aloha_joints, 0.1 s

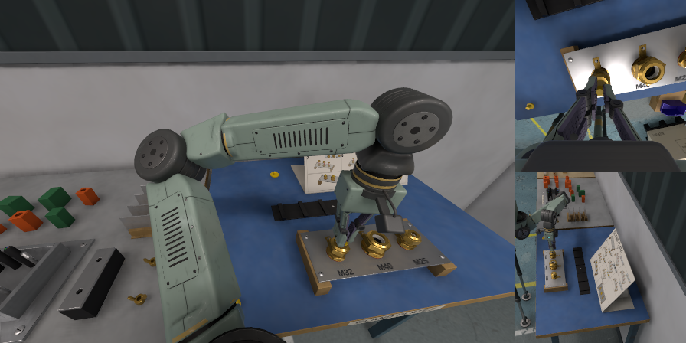R joints -25 112 56 124 52 102 82, 437 -225 1002, 0 0 -100, -22 -98 0, 10. Torso joints 577. Base. Camera 243 -11 1323, 81 -11 -58, -13 -99 0
[-0.429, 1.960, 0.977, 2.172, 0.907, 1.784, 1.428, 0.08, 0.577, 0.000, 0.000, 0.000]

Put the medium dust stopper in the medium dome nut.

[-0.427, 1.955, 0.987, 2.181, 0.915, 1.777, 1.426, 0.07, 0.577, 0.000, 0.000, 0.000]
